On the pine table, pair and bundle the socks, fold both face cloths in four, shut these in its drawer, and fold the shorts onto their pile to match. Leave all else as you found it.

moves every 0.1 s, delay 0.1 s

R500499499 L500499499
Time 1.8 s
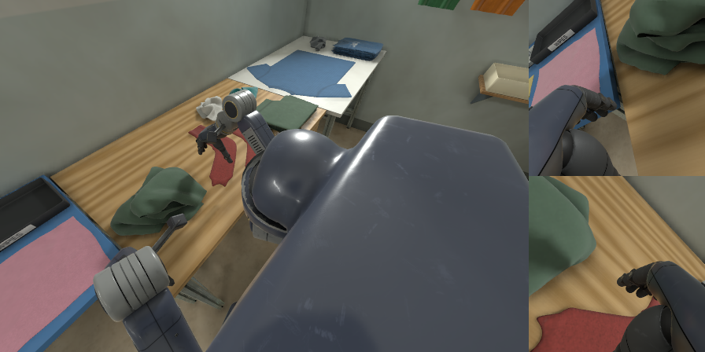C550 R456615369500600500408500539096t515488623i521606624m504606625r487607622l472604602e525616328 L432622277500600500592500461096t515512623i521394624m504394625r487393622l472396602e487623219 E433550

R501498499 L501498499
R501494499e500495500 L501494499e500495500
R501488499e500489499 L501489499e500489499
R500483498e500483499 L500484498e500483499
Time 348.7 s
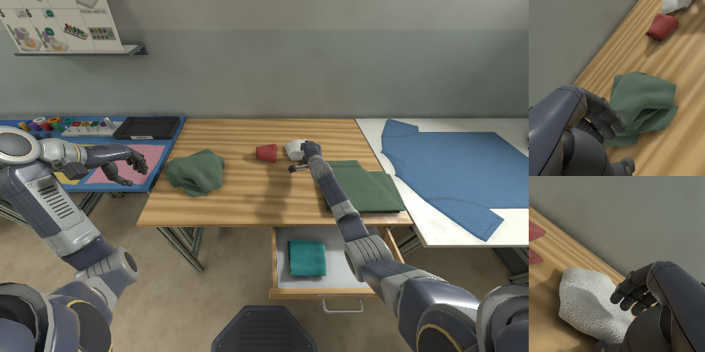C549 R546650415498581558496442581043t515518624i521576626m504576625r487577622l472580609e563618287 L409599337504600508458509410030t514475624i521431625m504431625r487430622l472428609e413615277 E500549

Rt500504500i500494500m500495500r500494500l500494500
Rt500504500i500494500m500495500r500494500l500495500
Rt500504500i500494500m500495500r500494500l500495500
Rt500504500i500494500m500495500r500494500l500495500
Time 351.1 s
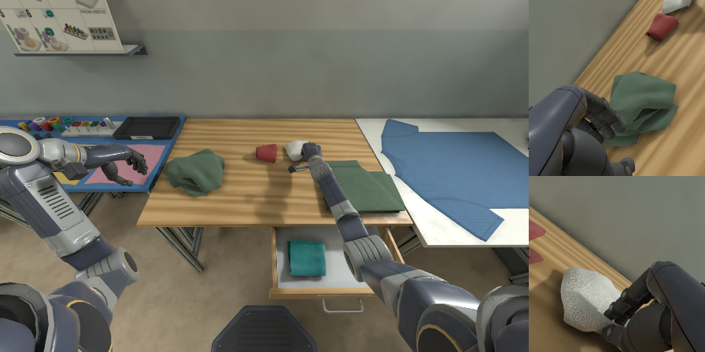C549 R546650415498581558496442581002t514534625i521552626m504552626r487548622l472549609e563618287 L408599337504600508458509410030t514475624i521431625m504431625r487430622l472428609e413615277 E500549

hold
R500500500
R500500500
R501500500
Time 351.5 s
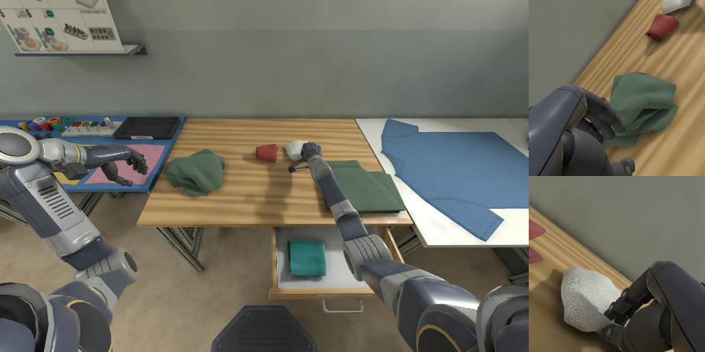C549 R546650416498581558496442581002t514534625i521552626m504552626r487548622l472549609e562617288 L408599337504600508458509410030t514475624i521431625m504431625r487430622l472428609e413615277 E500549

R501500500
R501500500
R500500500
R500501500
R501501500
R501500500
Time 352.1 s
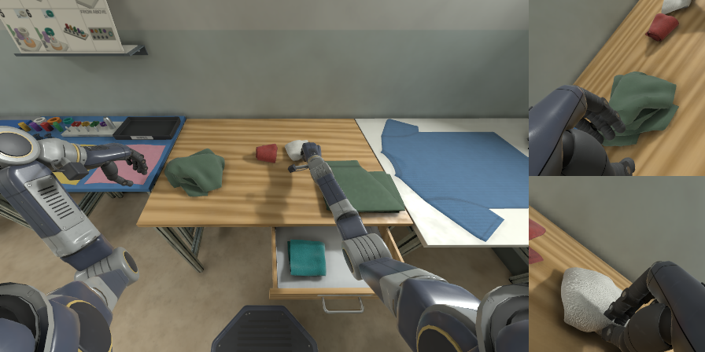C549 R546651416498581558496442581002t514534625i521552626m504552626r487548622l472549609e562617288 L408599337504600508458509410030t514475624i521431625m504431625r487430622l472428609e413615277 E500549

R501501501
hold
hold
hold
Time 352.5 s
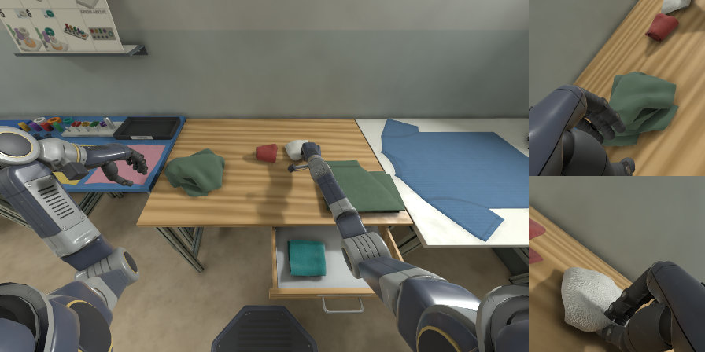C549 R546651417498581558496442581002t514534625i521552626m504552626r487548622l472549609e561617289 L408599337504600508458509410030t514475624i521431625m504431625r487430622l472428609e413615277 E500549

hold
R501501500
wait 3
R501496499
R501490500
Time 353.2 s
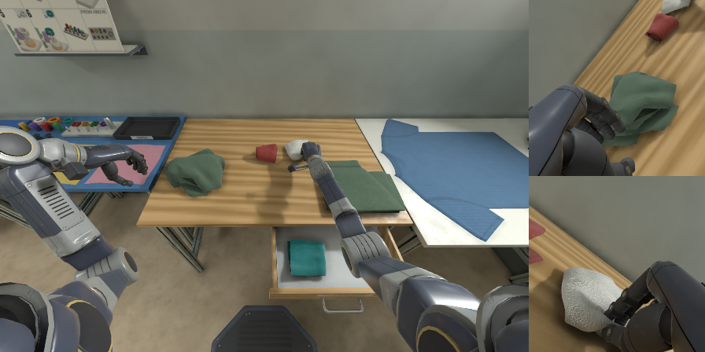C549 R546651417498581558496442581002t514534625i521552626m504552626r487548622l472549609e561616289 L408599337504600508458509410030t514475624i521431625m504431625r487430622l472428609e413615277 E500549

R501482501
R501475500499500500500
R501472499e517492505
R500471499
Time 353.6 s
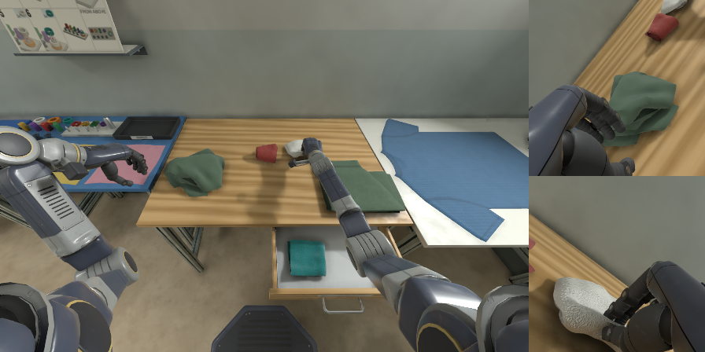C549 R546642417498582557496443582002t514534625i521552626m504552626r487548622l472549609e567614290 L409599337504600508458509410030t514475624i521431625m504431625r487430622l472428609e413615276 E500549

R500472499499499500500
R500472498498498500500
R501471497498498500500
R501472496499498501500
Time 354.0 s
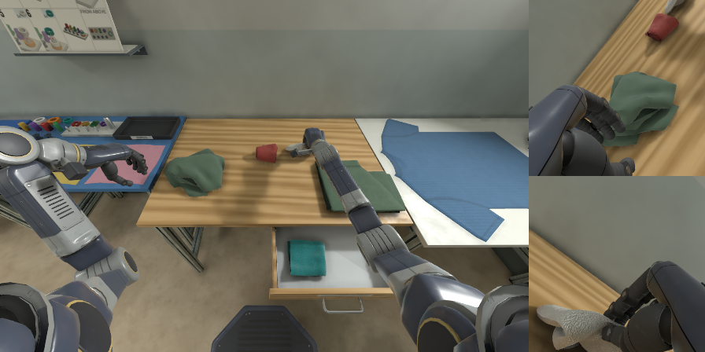C549 R546631417498583556495444583002t514534625i521552626m504552626r487548622l472549609e571612291 L408599337504600508458509410030t514475624i521431625m504431625r487430622l472428609e413615277 E500549

R501473495499498501500
R501475494499498500500
R501480495499498499500
R501488496
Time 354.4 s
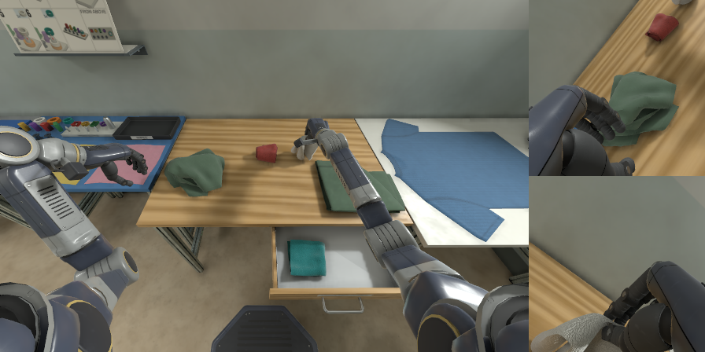C549 R546620415496584555493445583002t514534625i521552626m504552626r487548622l472549609e575609293 L408599337504600508458509410030t514475624i521431625m504431625r487430622l472428609e413615277 E500549

R501494497
R500497498
hold
hold
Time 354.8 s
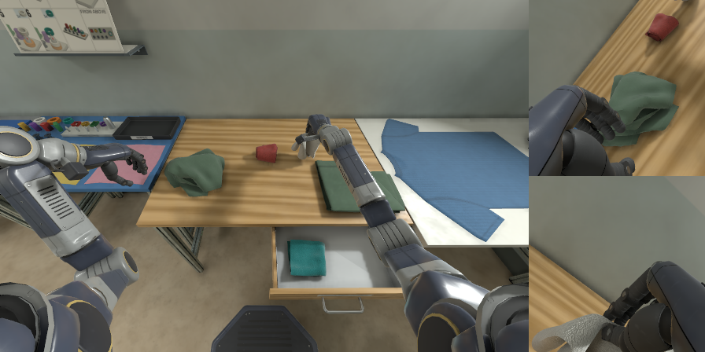C549 R546617414496584554492446584002t514534625i521551626m504552626r487548622l472549609e577608293 L408599337504600508458509410030t514475624i521431625m504431625r487430622l472428609e413615277 E500549

hold
hold
hold
hold
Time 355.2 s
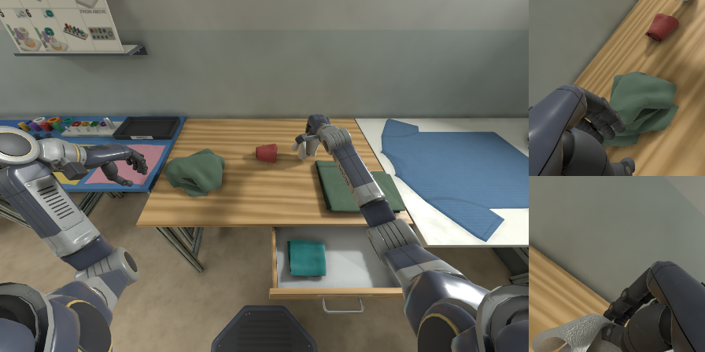C549 R546617414496584554492446584002t514534625i521551626m504552626r487548622l472549609e577608293 L408599337504600508458509410030t514475624i521431625m504431625r487430622l472428609e413615277 E500549

hold
hold
hold
hold
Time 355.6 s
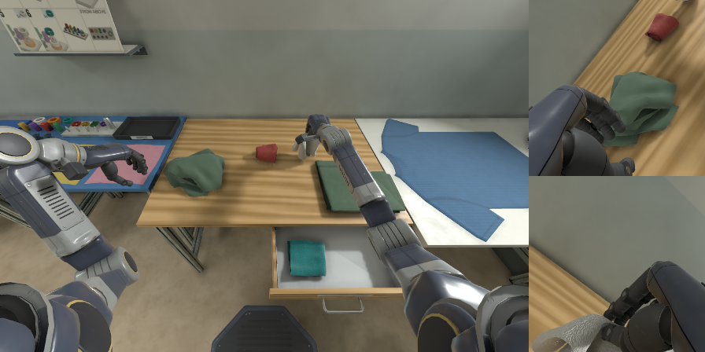C549 R546617414496584554492446584002t514534625i521551626m504552626r487548622l472549609e577608293 L408599337504600508458509410030t514475624i521431625m504431625r487430622l472428609e413615277 E500549

hold
hold
hold
hold
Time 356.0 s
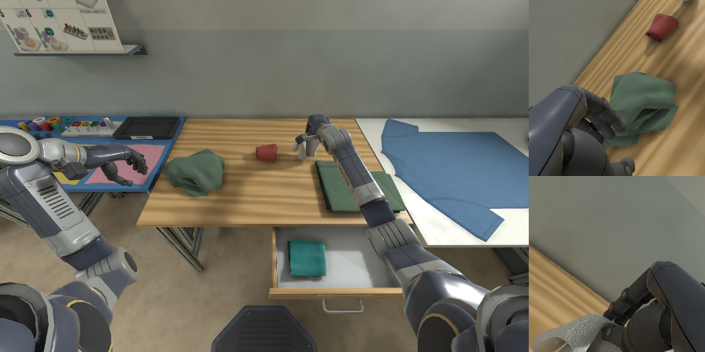C549 R546617414496584554492446584002t514534625i521551626m504552626r487548622l472549609e577608293 L408599337504600508458509410030t514475624i521431625m504431625r487430622l472428609e413615277 E500549

hold
hold
hold
hold
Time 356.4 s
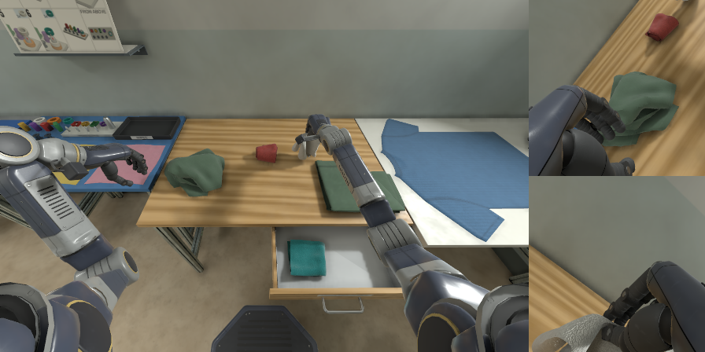C549 R546617414496584554492446584002t514534625i521551626m504552626r487548622l472549609e577608293 L408599337504600508458509410030t514475624i521431625m504431625r487430622l472428609e413615277 E500549

hold
hold
hold
hold
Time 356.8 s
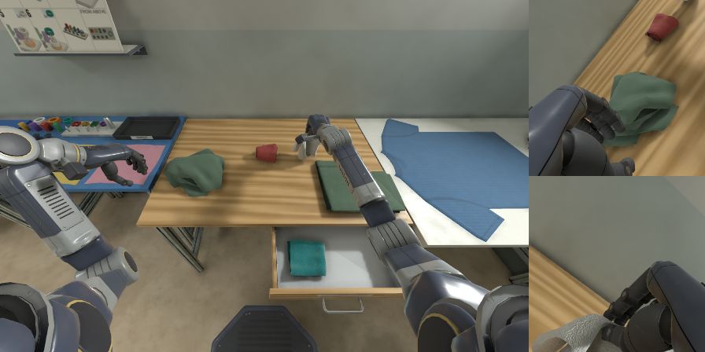C549 R546617414496584554492446584002t514534625i521552626m504552626r487548622l472549609e577608293 L408599337504600508458509410030t514475624i521431625m504431625r487430622l472428609e413615277 E500549

hold
R502497492500498500500
R503494483500495500500
R506492472499493500500e520504484
R507491464499491500500
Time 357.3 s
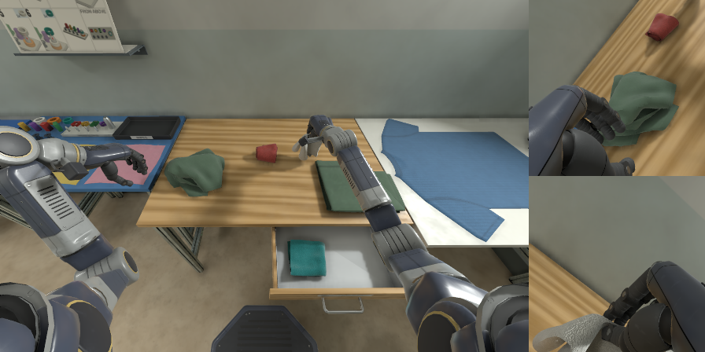C549 R547615409493584554488446583002t515534625i521552626m504552626r487548622l472549609e579609291 L408599337504600508458509410030t514475624i521431625m504431625r487430622l472428609e413615276 E500549

R507490459499489500500
R506491458498488500500
R506492458498488500500
R506492459499488500500e518504474
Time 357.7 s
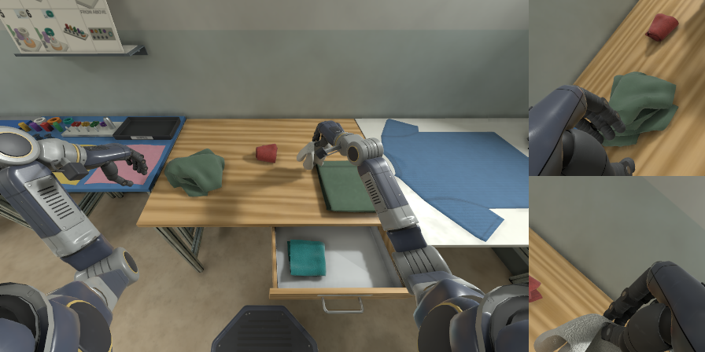C549 R549611392485585551474447581002t515534625i521552626m504552626r487548622l472549609e588613280 L408599337504600508458509410030t514475624i521431625m504431625r487430622l472428609e413615277 E500549

R505493460499487500500
R505495460498487500500
R505496461498488500500
R504496462499488500500
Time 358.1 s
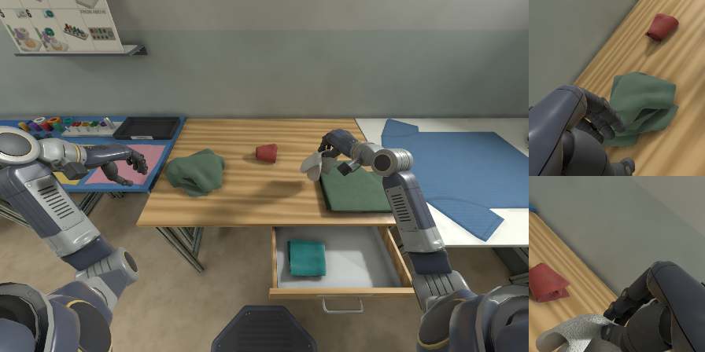C549 R552609372476586545458449575002t516534625i521552626m504551625r487548622l472549609e595616265 L408599337504600508458509410030t514475624i521431625m504431625r487430622l472428609e413615277 E500549

R503497463498488500500
R503499464498488499500
R502499464499487499500e504501483
R501500465499487500500
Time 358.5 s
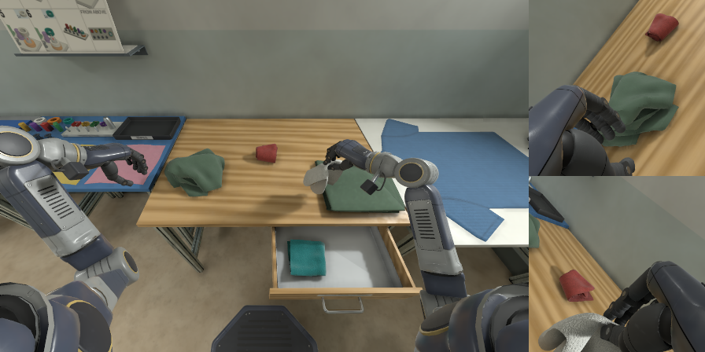C549 R552608358470586540446450568002t516534625i521552626m504551625r487547622l472549609e595618258 L408599337504600508458509410030t514475624i521431625m504431625r487430622l472428609e413615277 E500549

R502501464498486500500
R501503463498486499500
R501504463499486499500
R501505463499485499500e499502486
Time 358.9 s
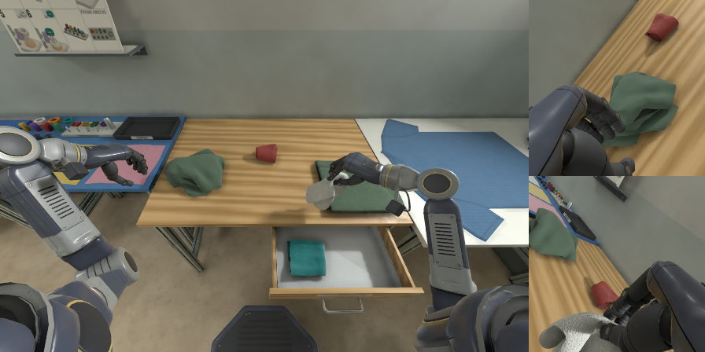C549 R552609342463587532433451556002t517534625i521552626m504551625r487547622l472549609e595620251 L408599337504600508458509410030t514475624i521431625m504431625r487430622l472428609e413615277 E500549

R500506464499485499500e500501487
R501508465498486499500
R501510467498486499500
R500510469499485499500
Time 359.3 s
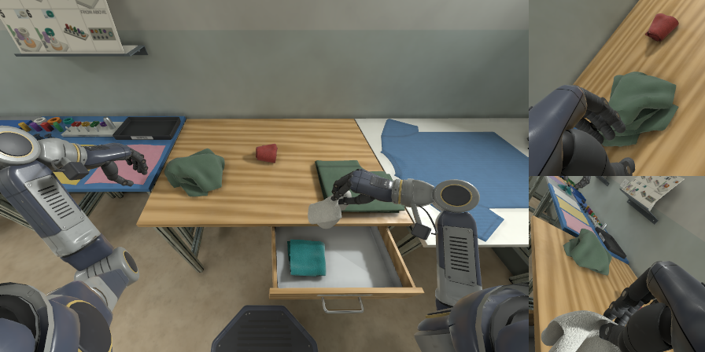C549 R553612326459588523422453541002t518534625i521553626m504550625r487547622l472549609e593622244 L408599337504600508458509410030t514475624i521431625m504431625r487430622l472428609e413615277 E500549

R501511472499485499500
R501513476499486499500
R500514480498486499500
R500515484498486499500e505497500
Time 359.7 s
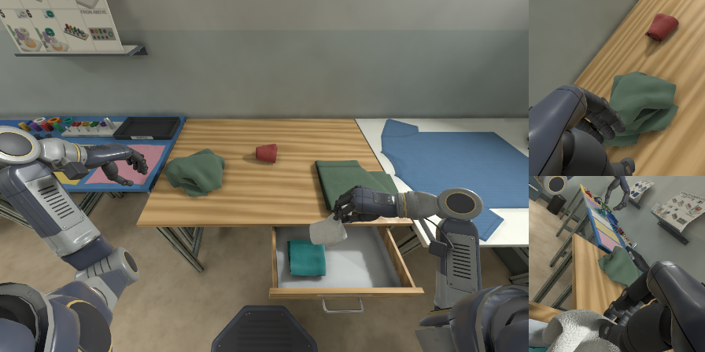C549 R553617314456589513414454523002t519534625i521553626m504550625r487547622l472549609e590623241 L408599337504600508458509410030t514475624i521431625m504431625r487430622l472428609e413615277 E500549

R501521487499489499500e500500497
R501527490500493500500e490506494
R500534492500495501500e485508493
R500537494500496501500e485507494
